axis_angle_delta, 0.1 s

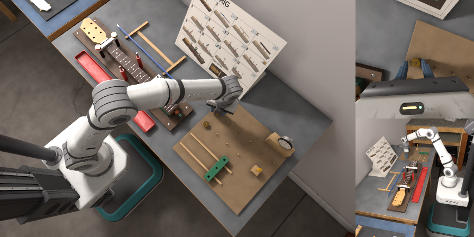R 582 -250 22, 0 0 -100, 39 -92 0, 36. Camera 251 -363 891, 20 23 -95, 72 -70 -2

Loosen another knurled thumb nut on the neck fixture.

position: -1.0 3.2 2.3; rotation: 0.00 0.00 -1.00 8.0
